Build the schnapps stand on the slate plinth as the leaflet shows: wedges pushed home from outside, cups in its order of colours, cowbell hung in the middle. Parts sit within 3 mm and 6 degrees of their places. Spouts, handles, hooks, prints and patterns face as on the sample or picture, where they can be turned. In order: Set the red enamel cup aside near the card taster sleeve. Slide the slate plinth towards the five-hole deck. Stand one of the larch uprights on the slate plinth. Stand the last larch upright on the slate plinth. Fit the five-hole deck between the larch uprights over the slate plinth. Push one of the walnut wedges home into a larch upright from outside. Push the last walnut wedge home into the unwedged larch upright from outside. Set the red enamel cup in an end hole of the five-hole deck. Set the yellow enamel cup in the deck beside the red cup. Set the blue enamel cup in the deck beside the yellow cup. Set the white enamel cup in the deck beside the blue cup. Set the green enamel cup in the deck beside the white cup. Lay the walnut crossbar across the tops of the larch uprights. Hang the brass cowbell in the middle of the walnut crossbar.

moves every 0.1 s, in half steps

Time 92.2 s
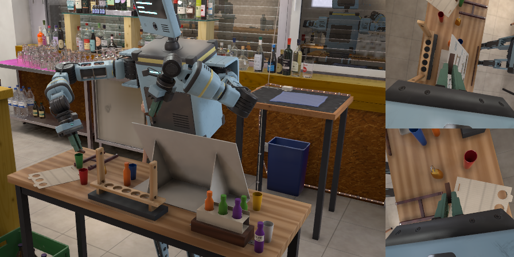C518 R377671700540589476448500415010e344601786 L463614647465591522554500584010e548600651

L496498483
hold
hold
hold
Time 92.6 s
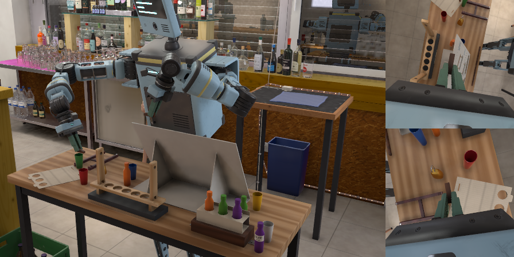C518 R377671700540588476448500415010e344601786 L462614645465591522553500585010e547600650

hold
B502503500
B506508500
L501500498 B510515500
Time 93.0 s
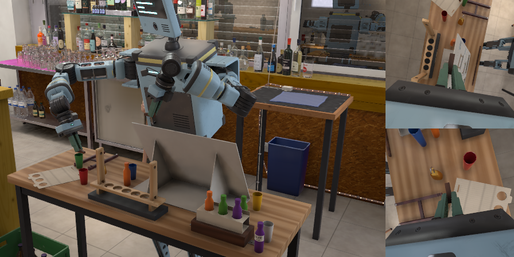C518 R378671698540588475448500415010e345601785 L463614643466591521553500585010e548600649

B514520500
B518525501
B521529501
B523532501
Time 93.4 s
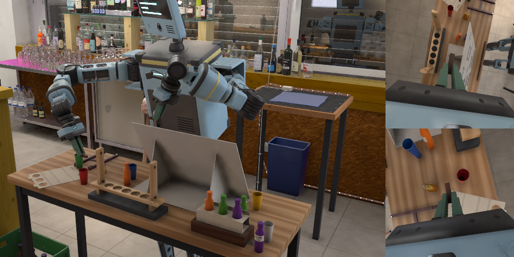C518 R384671684540588476448500415010e350601773 L469614630465591521553500585010e553600637

B524534500
B525534501
B525535501
B524534501
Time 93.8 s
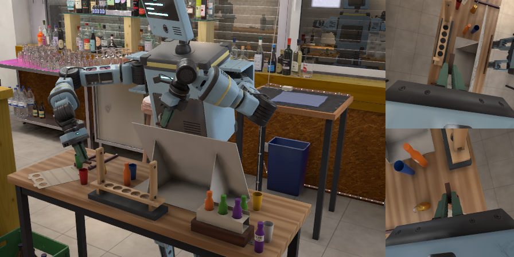C518 R391671669540588476448500414010e357601755 L476614614465591521553500585010e561600620

B523532500
B521530500
B518526500
B515521501
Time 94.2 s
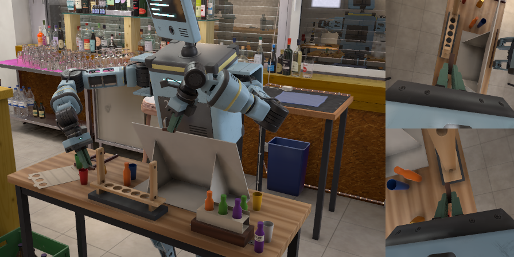C518 R398671652540589476448500414010e364601740 L484614598465591522553500585010e568600605

B512516501
B508511500
hold
hold
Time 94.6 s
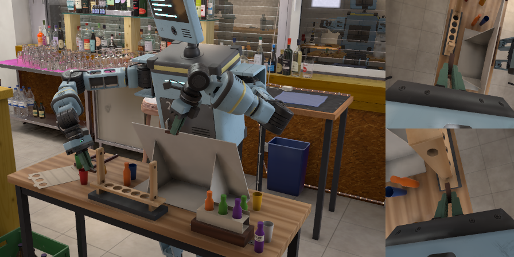C518 R400671648540589476448500414010e366601734 L486614593465591522553500585010e570600600

hold
hold
hold
hold
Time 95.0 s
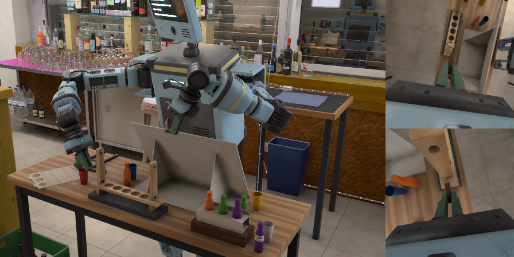C518 R400671648540589476448500414010e366601735 L485614594465591521553500585010e570600600

hold
R499500502
hold
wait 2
Le508484501
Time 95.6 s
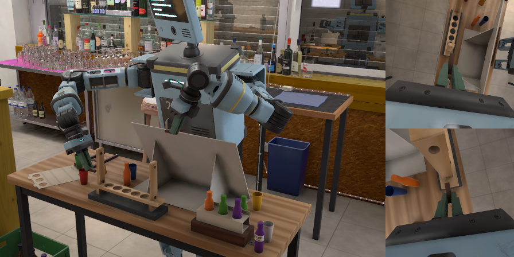C518 R400671648540589476448500414010e366601735 L485614594465591521553500585010e570600600

Le518464503
Le522452504
L500500500e520452504
L499500502e517454505
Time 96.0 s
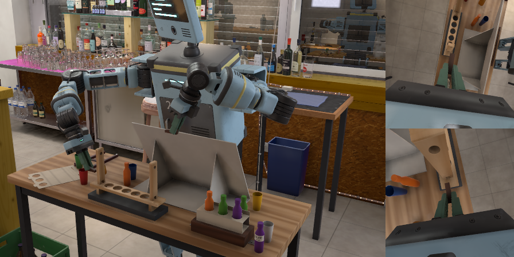C518 R400671648540588476448500414010e366601735 L485614594465591521553500585010e574591601

Le512452507
Le512452509
Le510458508
L500504500e507456509
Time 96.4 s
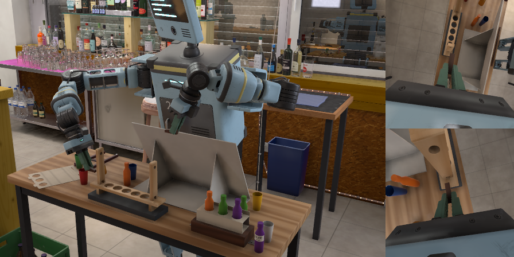C518 R400671649540589476448500414010e366601735 L485614594465591521552500585010e577581602

Le504450512
L499498502500502500500e503450514
Le497456512
Le497460512
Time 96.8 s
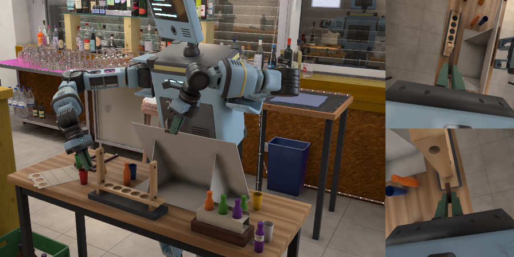C518 R400671649540588476448500414010e366601735 L485614594465591522553500585010e578571605

L500500500e496452516
Le495450517
Re500502500 Le493454519
Le488454519
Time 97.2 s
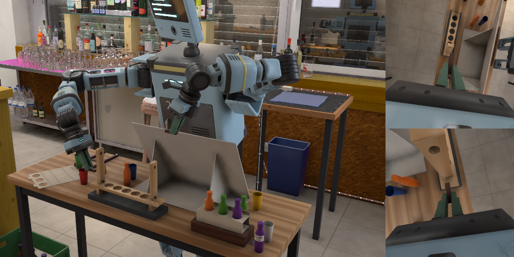C518 R400671648540588476448500414010e366601735 L485614594465591521553501585010e577560609

L500502500501500498500e486454520
Le485454522
Le486454525
Le480456524
